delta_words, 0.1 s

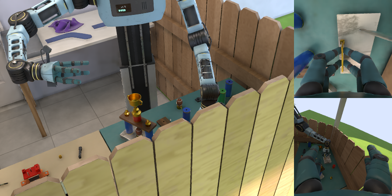R -270 538 844, 100 7 -2, 0 -35 -94, 112, tips 19 -66 131, 19 66 131, -19 66 131, -19 -66 131. L 197 976 965, -3 100 -1, 42 1 -91, 0, tips 19 6 130, 19 -7 131, -19 -7 131, -19 6 130. Base. Camera 1035, -5 62 78, 100 8 0

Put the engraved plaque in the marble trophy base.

R near 1 tipaway 0 L down 6 near 1 tipaway 1 ccw 3t500475484i500538469m500537471r500466473 B500500500
